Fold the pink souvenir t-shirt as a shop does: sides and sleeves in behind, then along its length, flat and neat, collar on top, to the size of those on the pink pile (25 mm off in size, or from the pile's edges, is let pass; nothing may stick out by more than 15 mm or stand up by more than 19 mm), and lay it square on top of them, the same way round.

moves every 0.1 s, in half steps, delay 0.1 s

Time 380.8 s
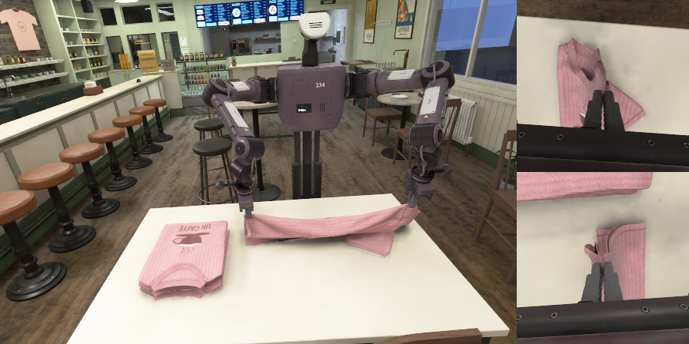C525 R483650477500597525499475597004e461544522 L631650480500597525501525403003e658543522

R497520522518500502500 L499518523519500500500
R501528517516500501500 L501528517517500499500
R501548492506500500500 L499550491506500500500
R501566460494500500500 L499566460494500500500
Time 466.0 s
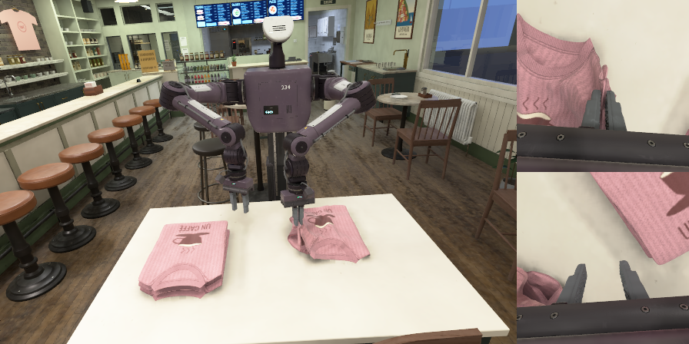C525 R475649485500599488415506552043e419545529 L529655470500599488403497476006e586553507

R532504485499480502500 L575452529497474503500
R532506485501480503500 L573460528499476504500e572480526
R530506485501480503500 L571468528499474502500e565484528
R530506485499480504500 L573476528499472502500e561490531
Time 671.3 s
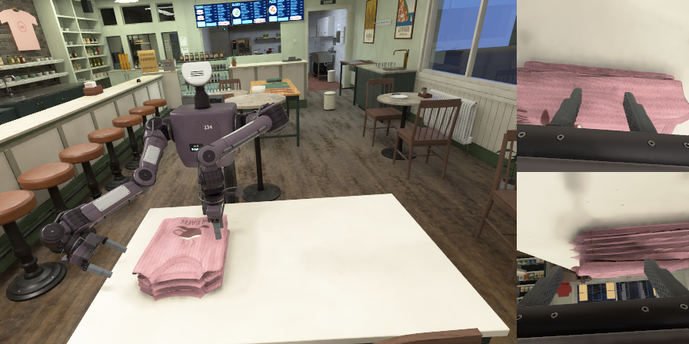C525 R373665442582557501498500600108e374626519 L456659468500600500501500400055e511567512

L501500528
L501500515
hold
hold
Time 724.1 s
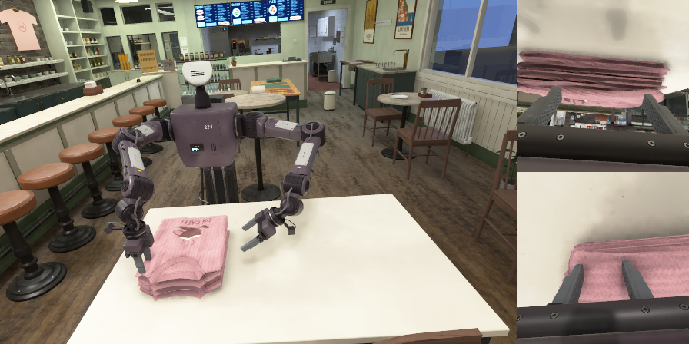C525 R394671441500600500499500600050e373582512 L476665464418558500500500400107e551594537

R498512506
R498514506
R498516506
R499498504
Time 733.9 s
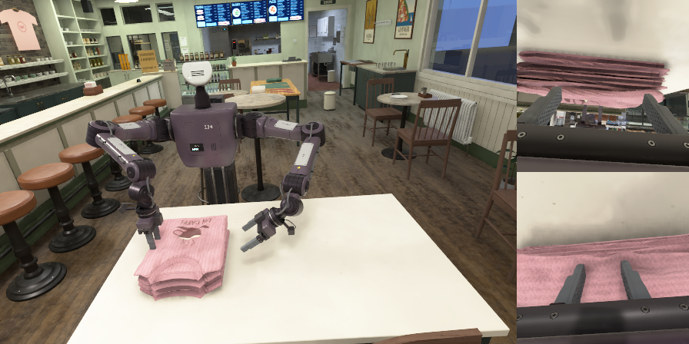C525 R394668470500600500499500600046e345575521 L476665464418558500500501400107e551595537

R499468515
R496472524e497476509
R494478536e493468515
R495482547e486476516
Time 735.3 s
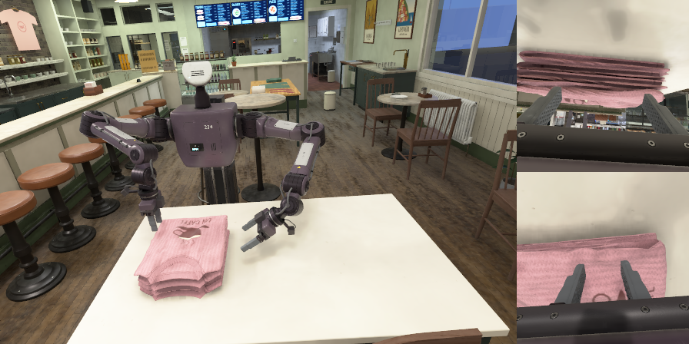C525 R393659484500600501499499600046e338566527 L476665464418558500500500400107e551594537

R500506519
R502510526
R500512532498500499497
R501514534498500499497
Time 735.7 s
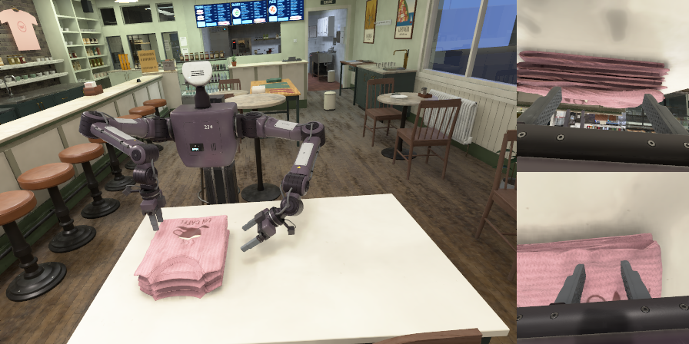C525 R393661487500600500499500600046e337567528 L476665464418558500500500400107e551594537

R501514534
R501512528
R499508521
hold
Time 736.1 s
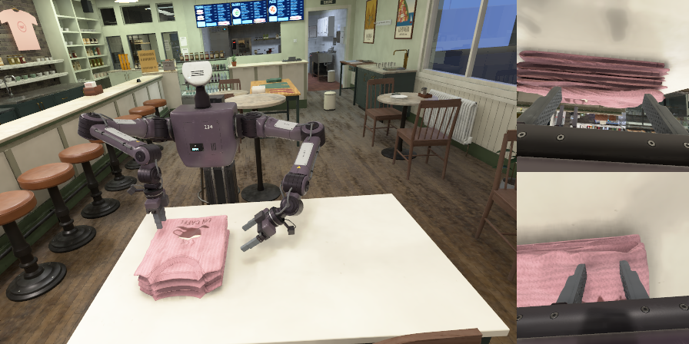C525 R394664493500600500499500600043e334569529 L476665464418558500500500400107e551594537

R499500504
hold
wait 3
R499502504
R497506503500502500500
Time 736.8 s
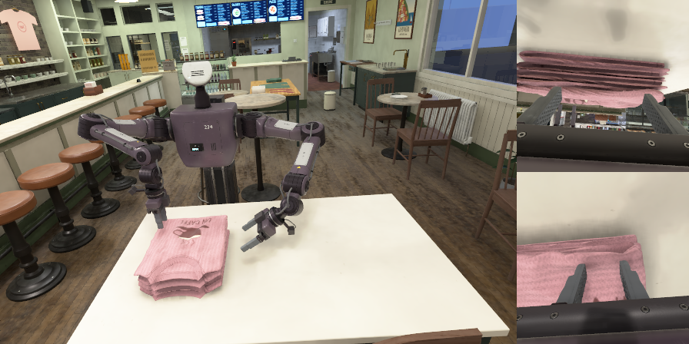C525 R394664495500600500499500600043e334569529 L476665464418558500500500400107e551594537

R497510503
R497510501
R499510502
R499510502
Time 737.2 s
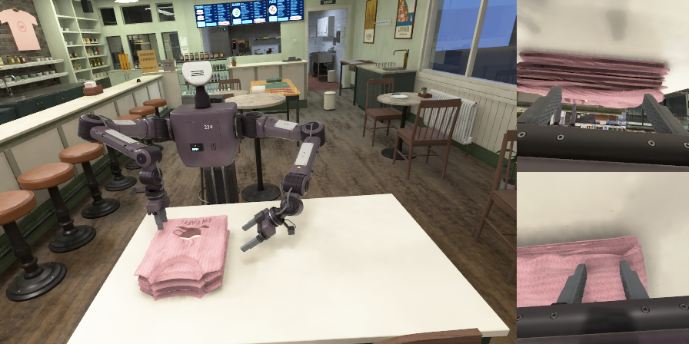C525 R394666495500600500500500600043e334570529 L476665464418558500500500400107e551594537

R499510502
R499510502
R497510503
R497510503
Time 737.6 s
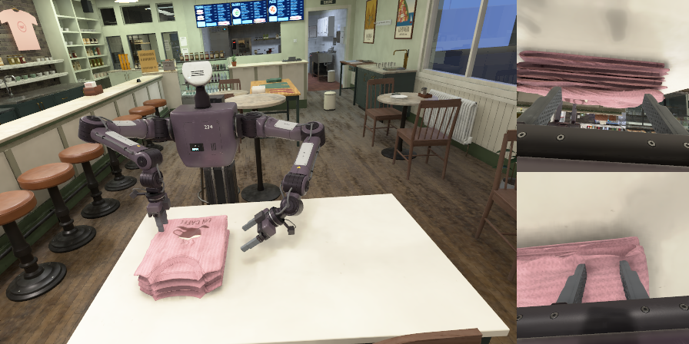C525 R394669495500600500500500600043e334571528 L476665464418558500500500400107e551594537

R497512501
R499512502e508500494
R499512504
R499512502
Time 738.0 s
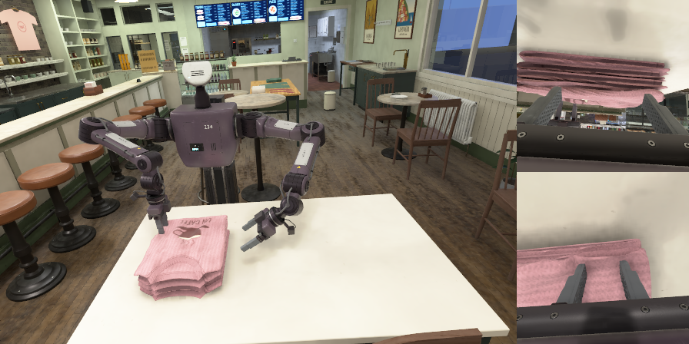C525 R394671495500600500500500600043e335572528 L476665464418558500500500400107e551594537

R497514501
R497498501
hold
hold
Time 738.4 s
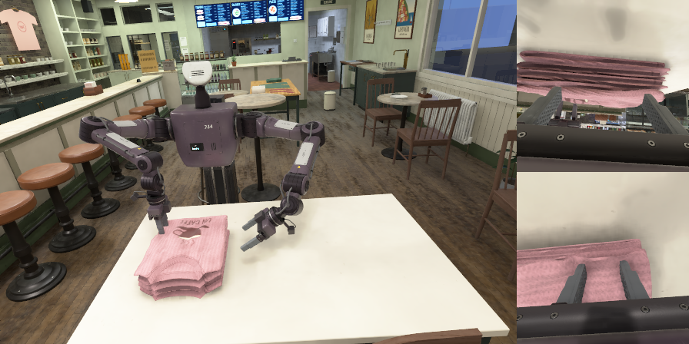C525 R394671495500600500500500600043e335572528 L476665464418558500500500400107e551594537

R499502504
hold
hold
R499504502
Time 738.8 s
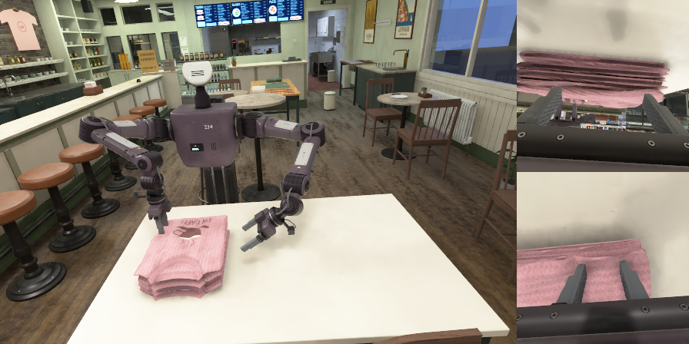C525 R394671495500600500500500600043e335572528 L476665464418558500500500400107e551595537

R499506502
hold
R499506504
R499508504
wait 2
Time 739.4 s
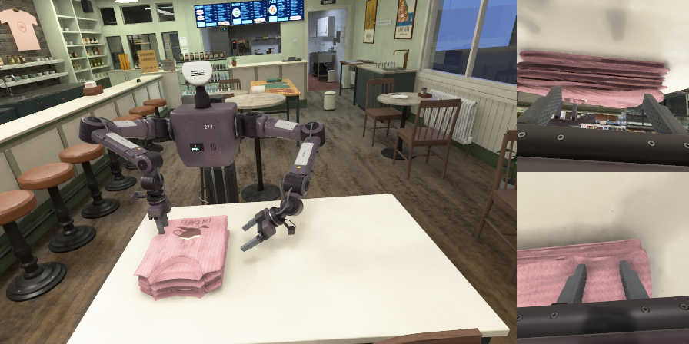C525 R394672495500600500500500600043e335572527 L476665464418558500500500400107e551594537

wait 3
R499500502
R499490502
R499476504
R499464502500500500513
R504460501
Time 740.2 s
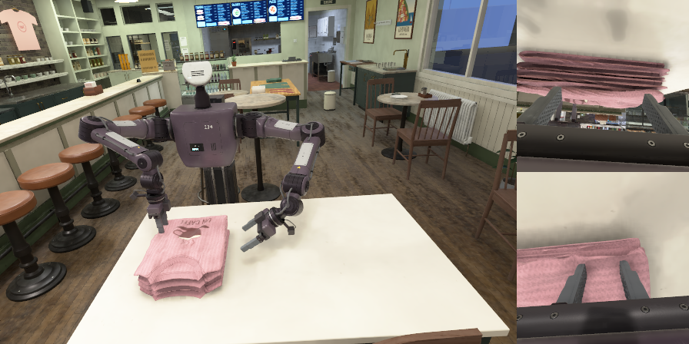C525 R394669495500600500500500600043e334571528 L476665464418558500500501400107e551595537

R508462501500500500527
R520466498
R530468497500498500540e527480490
R539472496e538472487
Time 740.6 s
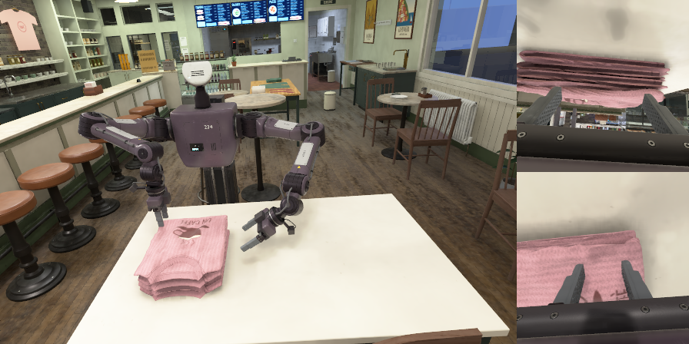C525 R396661494500600500500500600056e336568529 L476665464418558500500500400107e551594537

R542476495500500500518e544468487
R535484497e535480489
R522490497e524492491
R511496499
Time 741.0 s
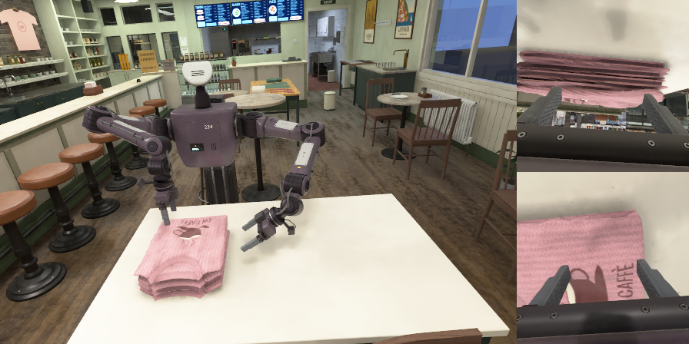C525 R405656493499600500499500600088e344562526 L476665464418558500500500400107e551594537

hold
hold
hold
R500500494
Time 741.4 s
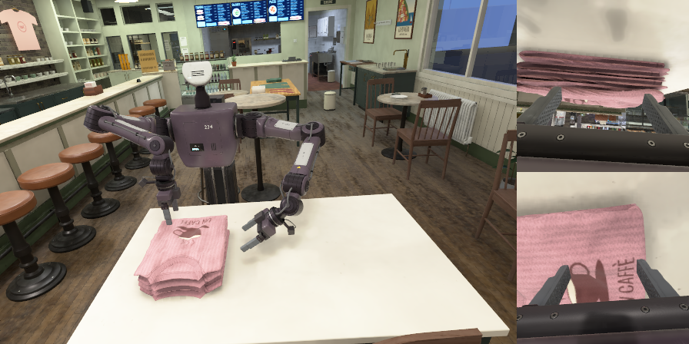C525 R407656492500600500499500600088e345561526 L476665464418558500500500400107e551595537

R501500484
R504500476
R504500468
R505500466
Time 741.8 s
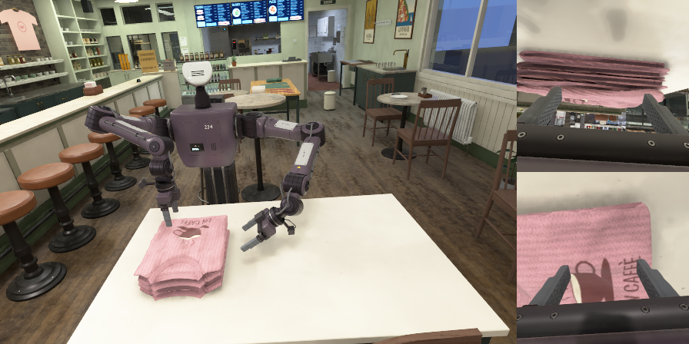C525 R407656489500600500499500600088e347562525 L476665464418558500500500400107e551595537

R504500468499500497500
R504500474
R502498480
hold
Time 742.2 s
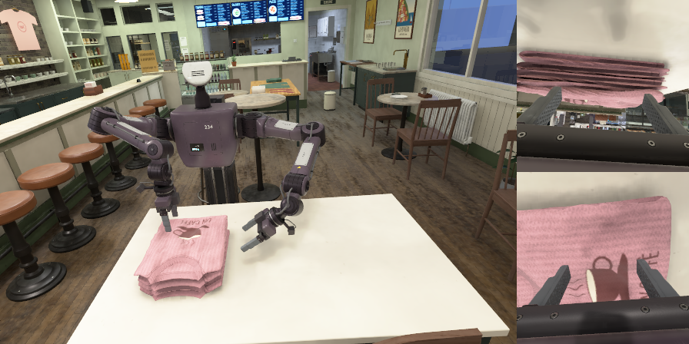C525 R409656481501600500499500600088e350563523 L476665464418558500500500400107e551595537

R498500499
hold
hold
R498504506500500500491
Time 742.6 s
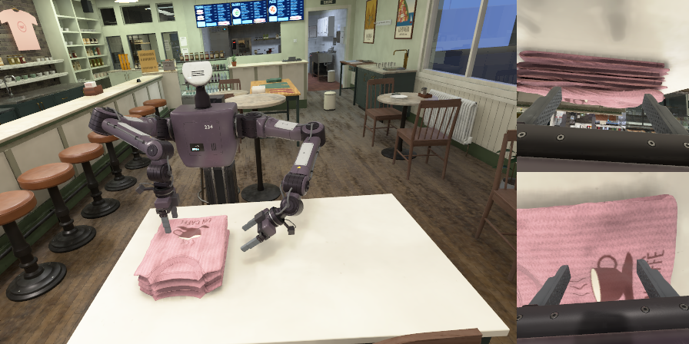C525 R409656480501600500499500600088e351563522 L476665464418558500500500400107e551595537

R496510507500500500473
R495516509
R494520513500500500460
R492522512500500500460
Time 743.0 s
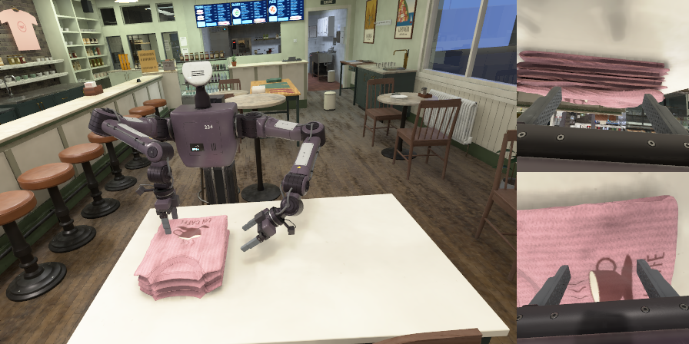C525 R409658481501600500499500600086e351564522 L476665464418558500500500400107e551595537

R492522510500500500464
R492518510
R495514509e503504497
Re507498498
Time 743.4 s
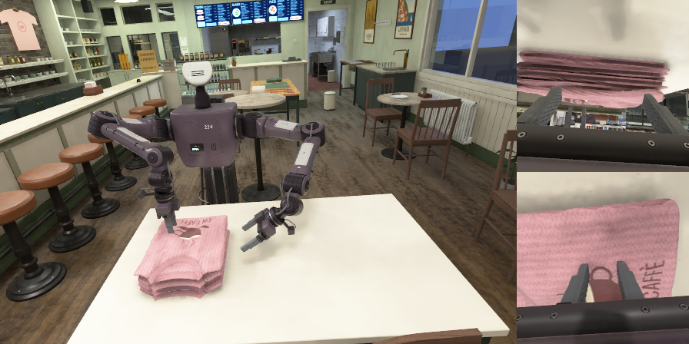C525 R407663483500600500499500600036e349566521 L476665464418558500500500400107e551595537

hold
hold
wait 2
R497500501
R497504501
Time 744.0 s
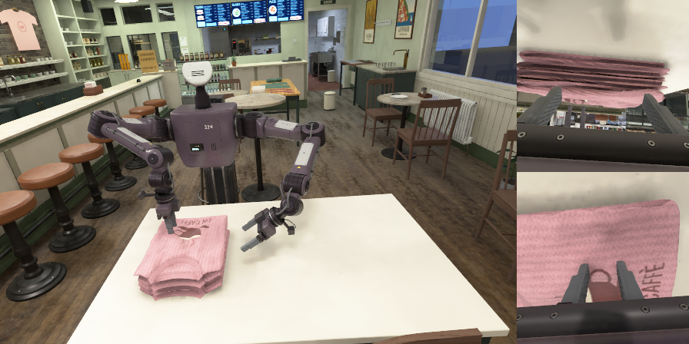C525 R407664483500600500499500600036e350566522 L476665464418558500500500400107e551595537

R497508503
R497510503497500501500
R499512502
R499510502500500500500
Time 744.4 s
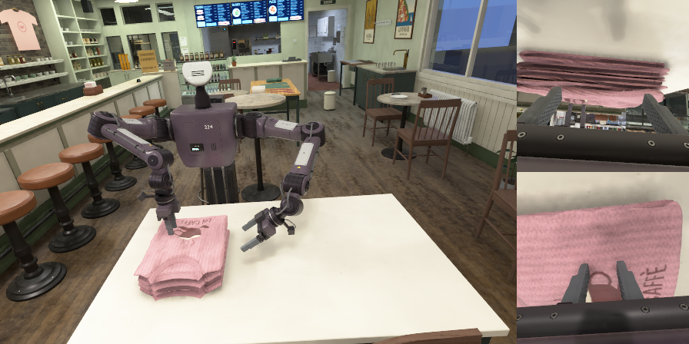C525 R407666483500600500499500600036e350567521 L476665464418558500500500400107e551595537

R497510501
R497510503
R499510504
R499510504
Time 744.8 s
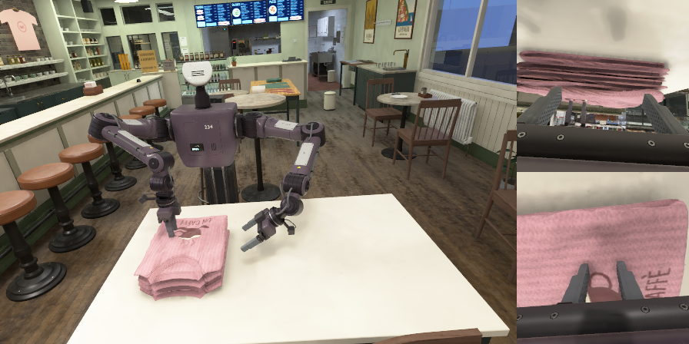C525 R407668483500600500499500600036e350568521 L476665464418558500500500400107e551595537

R499510502
R499510502
R499512502
R499512502
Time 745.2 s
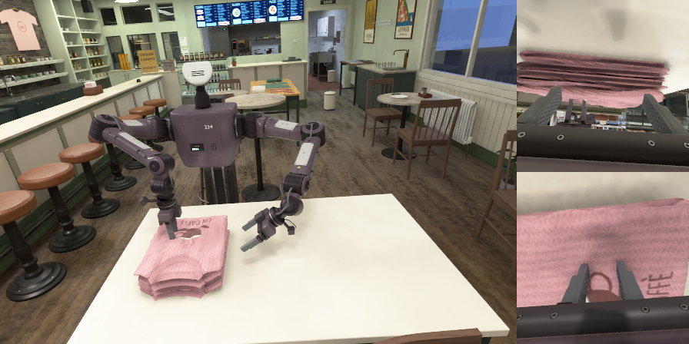C525 R407671483500600500499500600036e350569520 L476665464418558500500500400107e551595537

R499512504
R497498501
R497498501
hold
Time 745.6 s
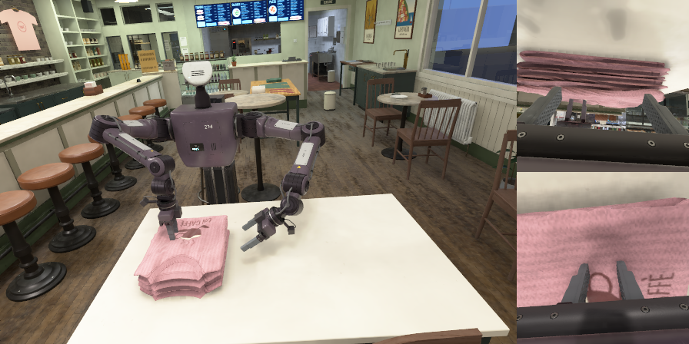C525 R408671483500600499499501600036e350570520 L476665464418558500500500400107e551595537

hold
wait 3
R499504504
hold
R497504503
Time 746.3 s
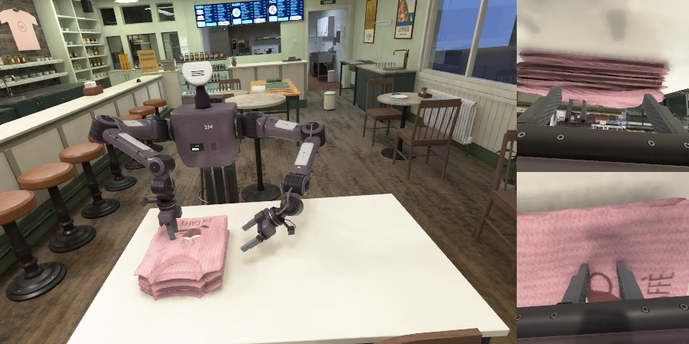C525 R408671483500600500499500600036e350570520 L476665464418558500500500400107e551595537

R497506503
hold
hold
R499506504
R499508504
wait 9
R497500503
R497492503
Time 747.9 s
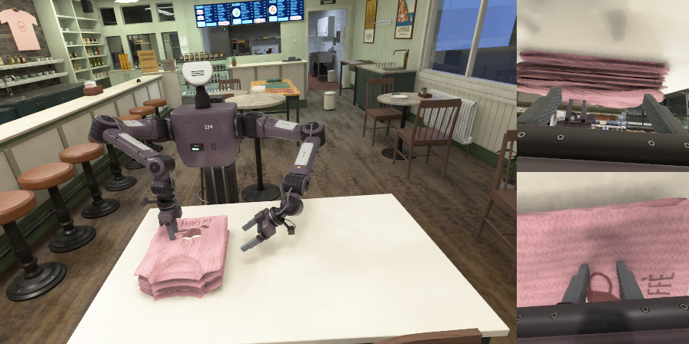C525 R408671483500600499499501600036e350570520 L476665464418558500500500400107e551595537

R499480502
R499468502
R497468503
R496472501500500500497
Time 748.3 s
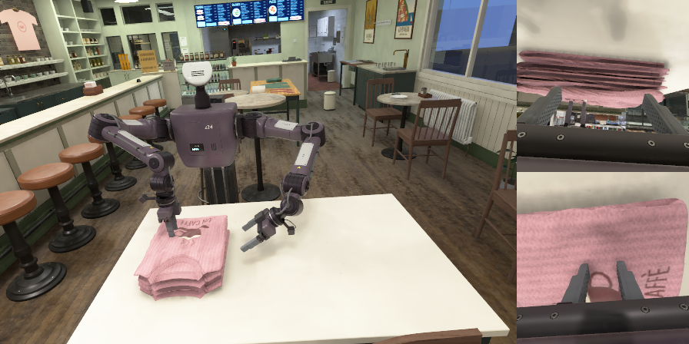C525 R408667483500600500499500600036e350568520 L476665464418558500500500400107e551595537

R491482489
R487490475
R483494463
R480494453
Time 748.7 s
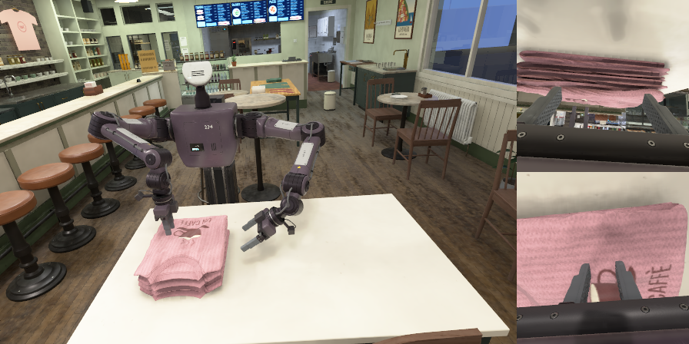C525 R406663479500600500499500600033e350567521 L476665464418558500500500400107e551595537

R478494446
R476496444e529502489
R480498445e533502488
R486498447
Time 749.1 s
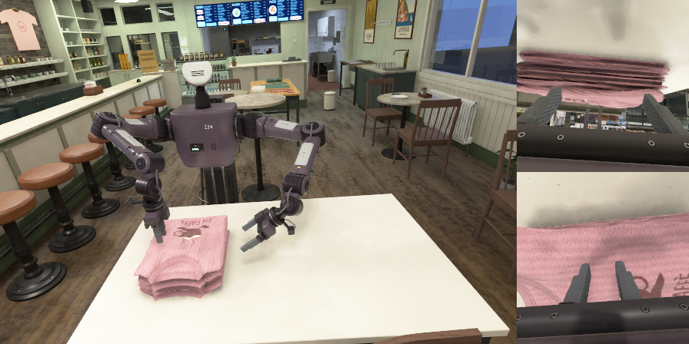C525 R401663467500600500499500600033e353567520 L476665464418558500500500400107e551595537

R488502452500500500500
R491506457
R495506465
R496506473
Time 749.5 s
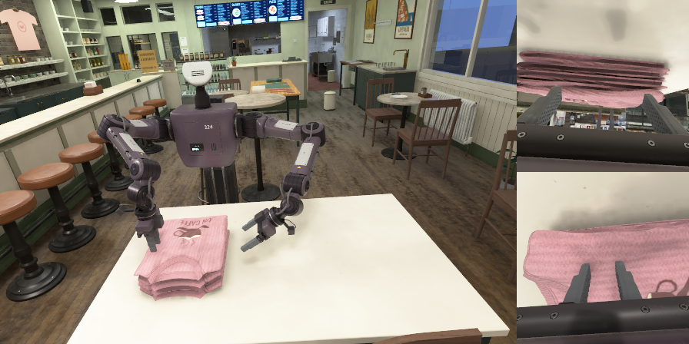C525 R399663456500600501499499600033e360569517 L476665464418558500500500400107e551594537

R496506482
R497504489
hold
R497500501
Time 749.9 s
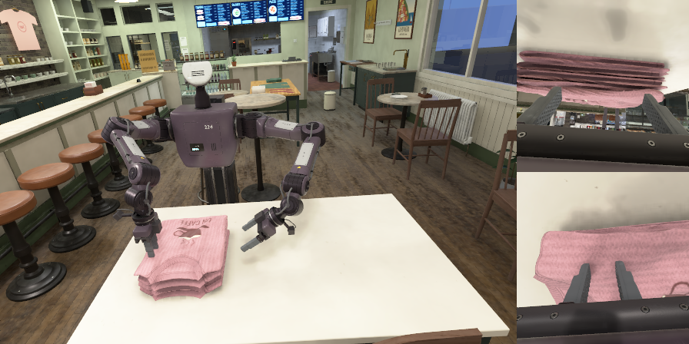C525 R399665452500600501499499600033e365571515 L476665464418558500500500400107e551594537

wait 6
R499500504
R501502504
R501504504499500497500
R501508504
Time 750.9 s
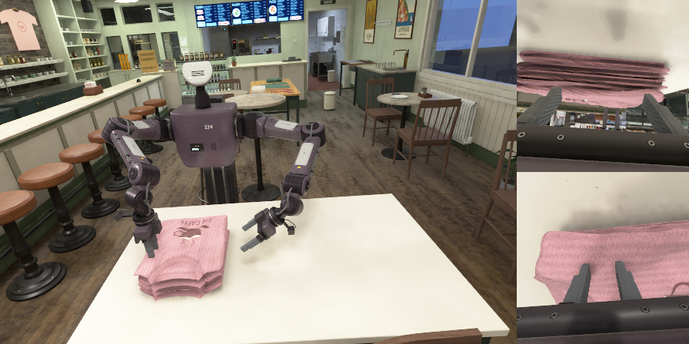C525 R399665452500600500499500600033e365572515 L476665464418558500500500400107e551594537

R501510503
R501510503
R501508503
R501508503
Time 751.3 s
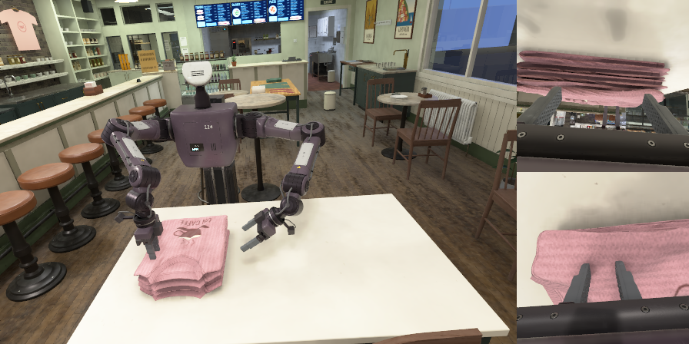C525 R400667452501600500499500600033e364573515 L476665464418558500500500400107e551594537

R501510503
R501512504
R501512504
R501510504
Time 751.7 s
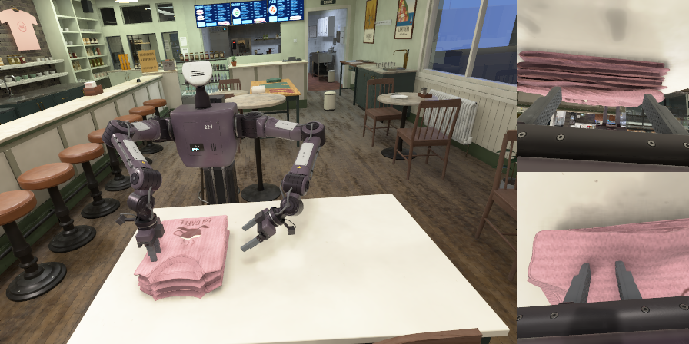C525 R400669452501600500499500600032e365574515 L476665464418558500500500400107e551594537

R501510503
R499512502
R499514504
R499498504
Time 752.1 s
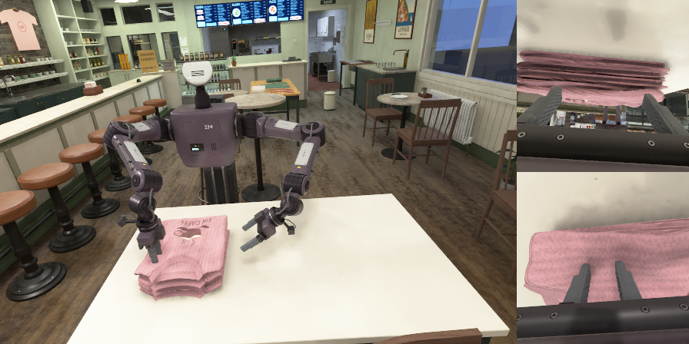C525 R401671452501600500499500600032e365575514 L476665464418558500500500400107e551594537

hold
hold
hold
hold
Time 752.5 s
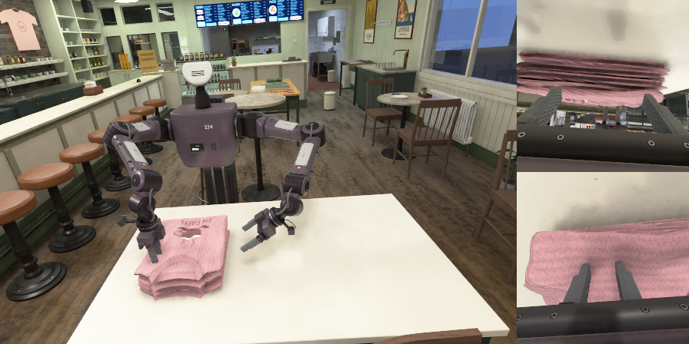C525 R401671451500600500499500600032e365575514 L476665464418558500500501400107e551595537

hold
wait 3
R499502504
R499504504
R499506504
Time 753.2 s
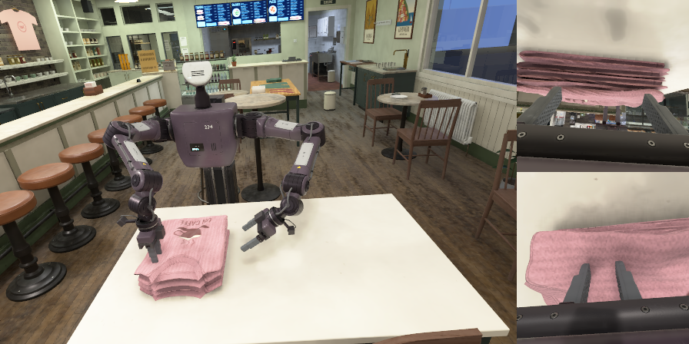C525 R401671452500600500499500600032e365575514 L476665464418558500500500400107e551595537

R499506504
R499508504
hold
hold
R499508504
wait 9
R499498504
R499488504500500500503
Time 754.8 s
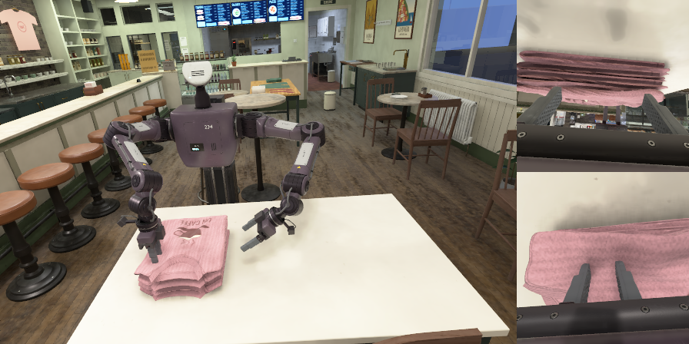C525 R401671452501600500499500600032e365576514 L476665464418558500500500400107e551595537

R499474504500500500503
R499462504500500500504
R501466504
R503480505500500500503
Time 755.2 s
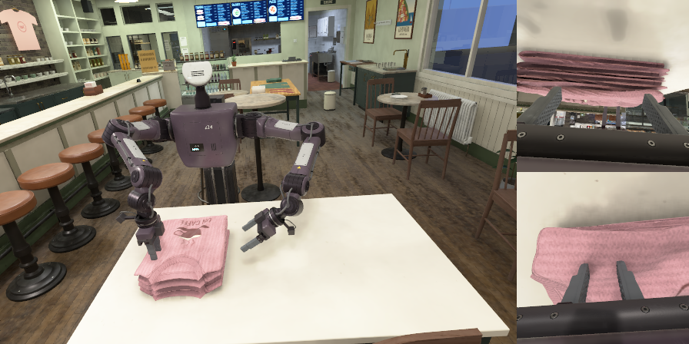C525 R401666452500600500499500600036e365573515 L476665464418558500500501400107e551595537

R511492510
R522500516500500500503
R532502523
R537504527502500501500
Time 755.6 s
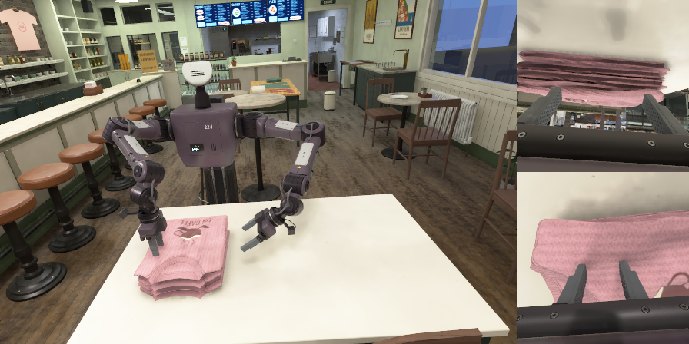C525 R404664453500600500499500600042e366571515 L476665464418558500500500400107e551594537

R532504523
R522502516
R510500509
hold
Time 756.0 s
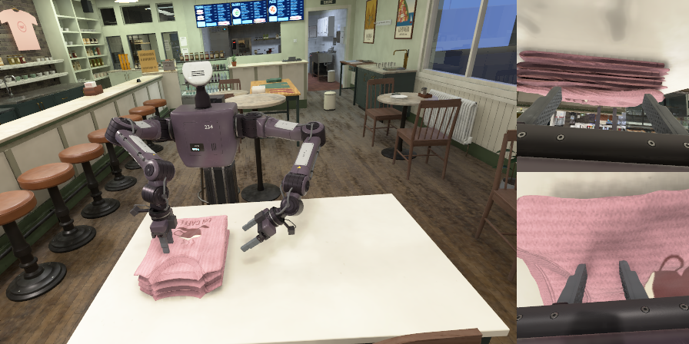C525 R411665457500600501499499600042e368572515 L476665464418558500500500400107e551594537

hold
hold
hold
R499500502498500499500
